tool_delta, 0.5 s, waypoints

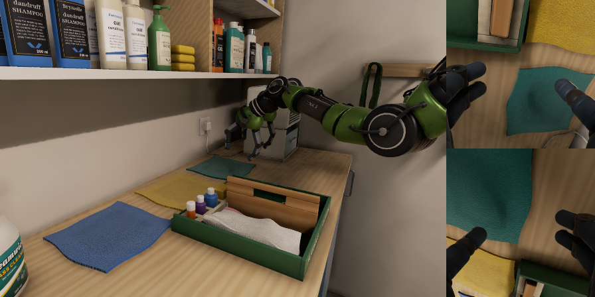R 132 249 1007, -25 97 7, 92 26 -28, 71, tips 0 -45 145, 12 43 147, -12 44 147. L 63 249 858, -23 97 11, -88 -26 40, 71, tips 0 45 146, 12 -43 147, -12 -44 147. Base. Camera 386, 1 27 96, 100 -2 0

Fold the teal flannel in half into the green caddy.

R523504511503502508501t500500500i500500500m500500500 L477512514496498509501t500501500i500500500m500500500
